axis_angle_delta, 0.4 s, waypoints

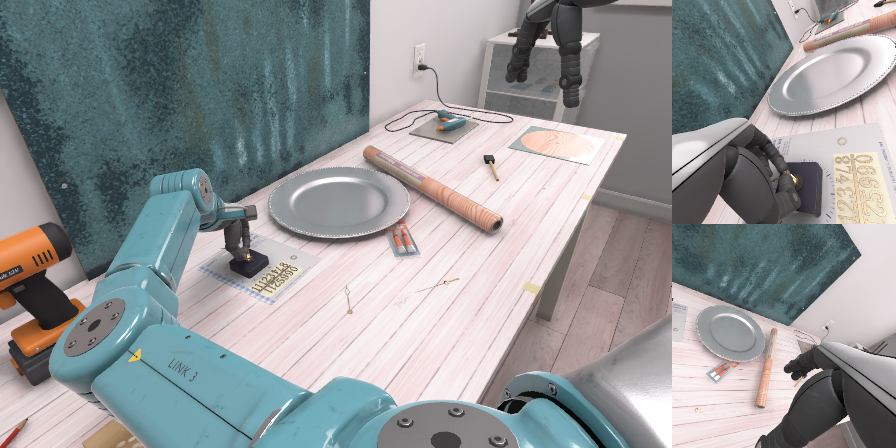R 543 -58 1102, 0 0 -100, 100 0 0, 96, tips 15 -12 123, 21 106 124, 4 106 125. L 720 354 782, 0 -17 -99, -99 15 -2, 0, tips 18 -37 106, 19 -55 107, 7 -44 69. Camera 58 296 1254, 83 -14 -54, -19 -98 -3

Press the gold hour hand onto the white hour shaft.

right position: 0.0 0.0 0.0
left position: 0.1 0.0 0.5; rotation: 0.41 0.91 0.04 0.1; thumb: 0.1 -0.5 -0.2; index: 0.1 0.3 -0.1; middle: 0.0 -0.1 -0.4
